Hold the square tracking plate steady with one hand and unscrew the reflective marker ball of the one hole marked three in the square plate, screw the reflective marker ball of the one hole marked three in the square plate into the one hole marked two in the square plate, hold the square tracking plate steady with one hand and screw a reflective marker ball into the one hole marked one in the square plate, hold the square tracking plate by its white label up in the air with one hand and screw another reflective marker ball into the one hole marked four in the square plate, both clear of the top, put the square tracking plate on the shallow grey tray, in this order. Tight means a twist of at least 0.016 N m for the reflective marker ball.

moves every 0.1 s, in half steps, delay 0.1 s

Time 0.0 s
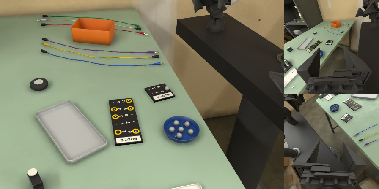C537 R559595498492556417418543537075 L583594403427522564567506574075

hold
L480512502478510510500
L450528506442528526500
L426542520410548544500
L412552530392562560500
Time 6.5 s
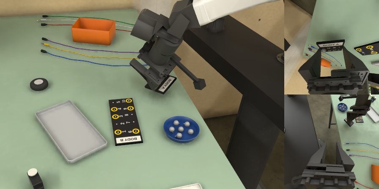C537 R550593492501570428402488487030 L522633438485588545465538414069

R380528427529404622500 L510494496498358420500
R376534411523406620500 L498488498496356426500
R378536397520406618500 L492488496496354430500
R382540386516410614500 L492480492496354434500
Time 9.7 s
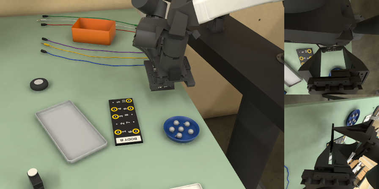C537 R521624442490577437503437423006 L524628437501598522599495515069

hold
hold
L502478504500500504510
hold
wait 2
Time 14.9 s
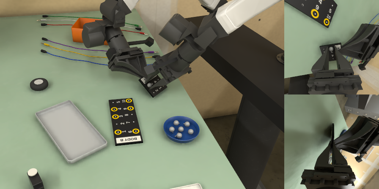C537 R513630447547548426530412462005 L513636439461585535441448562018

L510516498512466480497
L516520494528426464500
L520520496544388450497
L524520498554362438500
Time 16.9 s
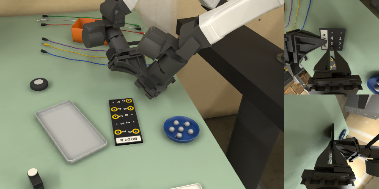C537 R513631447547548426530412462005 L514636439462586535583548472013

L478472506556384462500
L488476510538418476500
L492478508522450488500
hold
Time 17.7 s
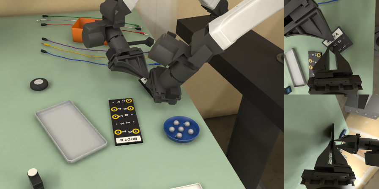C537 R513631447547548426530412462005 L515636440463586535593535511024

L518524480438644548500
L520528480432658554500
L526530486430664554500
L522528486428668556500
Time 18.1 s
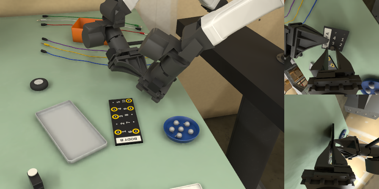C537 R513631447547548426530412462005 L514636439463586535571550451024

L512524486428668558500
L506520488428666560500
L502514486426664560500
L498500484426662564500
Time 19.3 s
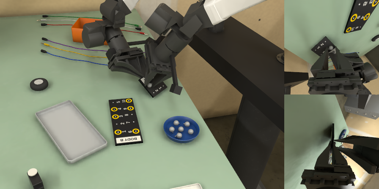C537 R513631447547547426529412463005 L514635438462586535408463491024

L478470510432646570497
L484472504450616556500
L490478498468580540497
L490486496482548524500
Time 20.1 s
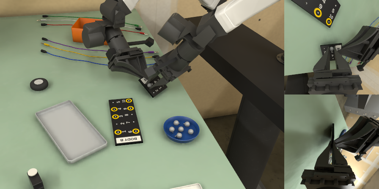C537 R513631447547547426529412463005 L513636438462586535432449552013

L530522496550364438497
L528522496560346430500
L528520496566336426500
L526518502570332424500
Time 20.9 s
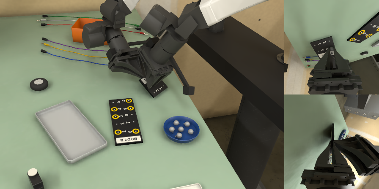C537 R513631447547547426529412463005 L514636438463586534435502424013

L500506518574336430500
L490494518576336434500
L482482518578338438500
L476472516580338442500
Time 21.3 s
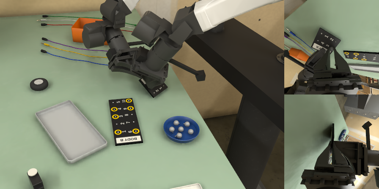C537 R513631447547547425529412463005 L515635438464587534507539408013

L470464514582338444500
L466462510580336446500
L464464506578338446500
L466466500576340446500
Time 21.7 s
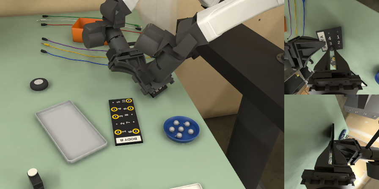C537 R513631447547547425529412463005 L515635439464586535574550454013

L468470498572350450500
L480476502554382462500
L490480506536418474500
L492482506
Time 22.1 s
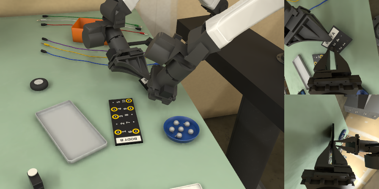C537 R513631447547547425529412463005 L514636439463586536593533515013

L492482504510470496500
hold
hold
L504504492482532512511
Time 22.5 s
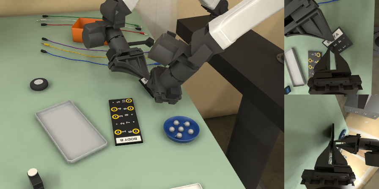C537 R513631447547547425529412463005 L514636440463586535592528527013

L514522482464574522500
L520526478450614536500
L520526480442642548500
L522528482436656552500
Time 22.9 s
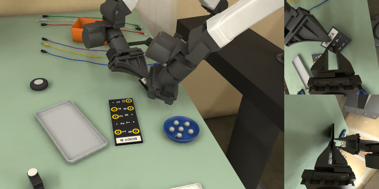C537 R513631447547547425529412463005 L514636439464586534590542489024

L526526486430666556500
L520522490428670558500
L512520486428670560500
L508520488428670560500
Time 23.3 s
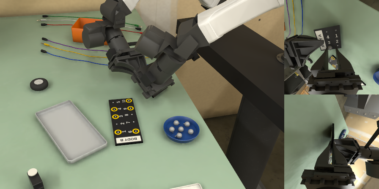C537 R513631447547547425529412463005 L515636438463586534543549424024

L502518486426668560500
L494498484426664564500
L484476486426662570500
L478470488426662572500
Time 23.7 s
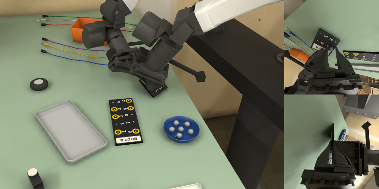C537 R513631447547547425529412463005 L515636438463586535467523408024

L472466492426664576500
L470462496426664578500
L472464502426664578500
L470468506424664578500
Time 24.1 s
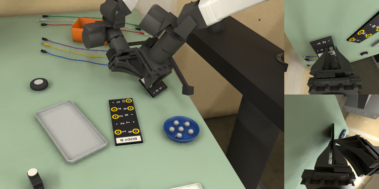C537 R513631447547547425529412463005 L514635438463586535414482453024

L472470510424662578500
L474470512426658576500
L480470512432648570497
L484472504450616556500
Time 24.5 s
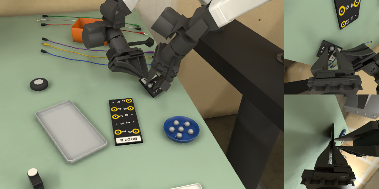C537 R513631447547547425529412463005 L514636438464587534416454528021

L488478496468580540497
L490486494482550524500
L496500496492522510497
L506508494508478488500
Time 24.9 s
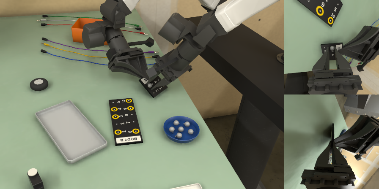C537 R513631447547547425529412463005 L514636438463586534436449558015

L520522494522432466497
L528524496538392450500
L530524496550362438497
L530522496558346430500
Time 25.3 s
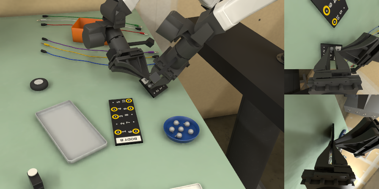C537 R513631447547547425529412463005 L514636438463586534416453528013

L530522496564336426500
L528520500568330424500
L526516508570330424500
L520514512572332424500
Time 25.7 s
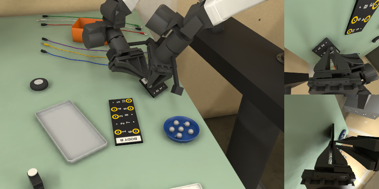C537 R513631447547547425529412463005 L514636437463587533414481453013

L516512516572334426500
L508510516572334428500
L502508518572336430500
L492496518574336434500
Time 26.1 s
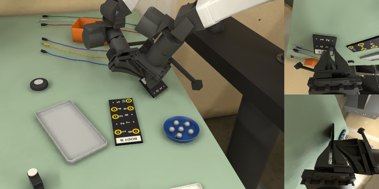C537 R513631447547547425529412463005 L515635438463587534468522408013

L484482518578336438500
L478474514580336440500
L470466512580336444500
L468464508580336444500
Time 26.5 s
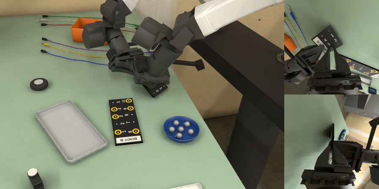C537 R513631447547547425529412463005 L515635438464587535552550431013

L466466504578336444500
L466468500576340446500
L470470496570350450500
L480478500552382462500
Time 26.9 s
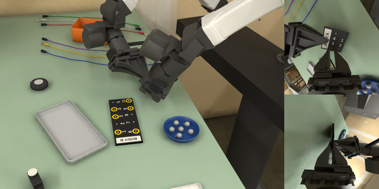C537 R513631447547547425529412463005 L515635439464586535590542489013

L490482504534418474500
L494484504
L494484502510470494500
hold
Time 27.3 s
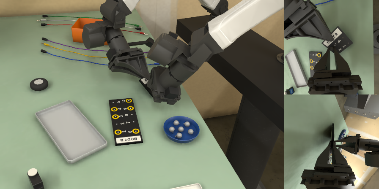C537 R513631447547547425529412463005 L514636439464586535593529524013

hold
L504504490482532512511
L514520482464574522500
L518524478448614536500
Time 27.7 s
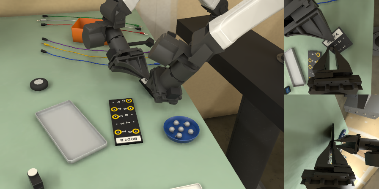C537 R513631447547547425529412463005 L515636439464587535593531518024

L518524480440640548500
L520526482436656552500
L524528484430664554500
L520526486428668556500
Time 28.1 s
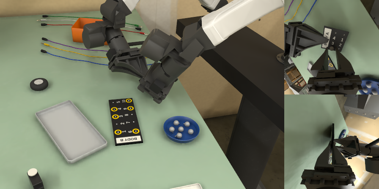C537 R513631447547547425529412463005 L515636438464587535574549453024

L514524484428670558500
L510520488428670560500
L502516486428668560500
L494496484426666564500
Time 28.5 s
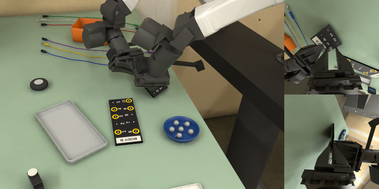C537 R513631447547547425529412463005 L515635438464587534506539408024

L484476484426664570500
L476472488426664574500
L470468494426662576500
L468464498426662578500
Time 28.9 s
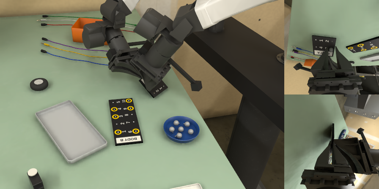C537 R513631447547547425529412463005 L514636438463587534428497430024

L468464502426664578500
L468466506426664578500
L470468508426662576500
L474468510428658574500
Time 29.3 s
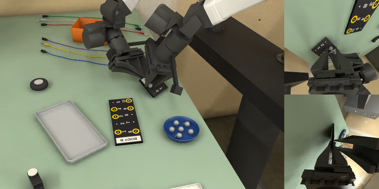C537 R513631447547547425529412463005 L514635438463586534407464491024

L480470510434648570497
L486474504450618556500
L492478496466582538497
L492486496482550524500
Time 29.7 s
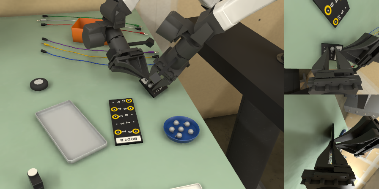C537 R513631447547547425529412463005 L514636438464587534432450554018

L496498496492522510497
L506508496508478490500
L520520494522432468497
L526522498538392450500
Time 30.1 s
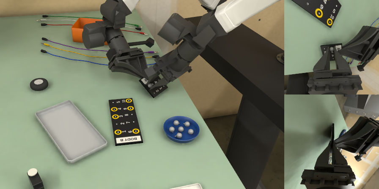C537 R513631447547547425529412463005 L514636438463586534432450553013

L530522496550362438497
L530522496558346430500
L528520496564336426500
L526518500568332426500
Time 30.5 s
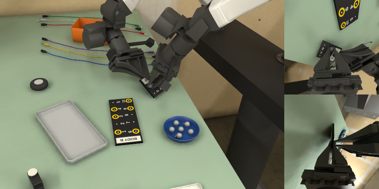C537 R513631447547547425529412463005 L514636437463587533407464491013

L524516508570332426500
L520512512570332426500
L514510514570332426500
L506508516570334428500
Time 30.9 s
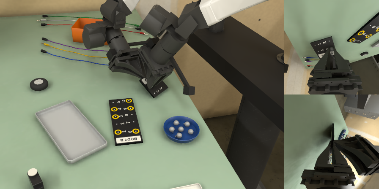C537 R513631447547547425529412463005 L515636437464587534435502424013

L500504518572334430500
L490490518574336436500
L482474516578336440500
L474466514578336444500
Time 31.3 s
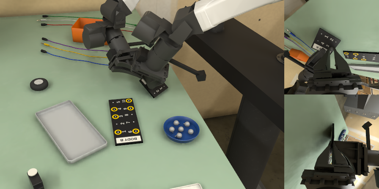C537 R513631447547547425529412463005 L515635438464587533506538408013

L470462512580336446500
L466462508578334446500
L464464504578336446500
L464466498576338446500
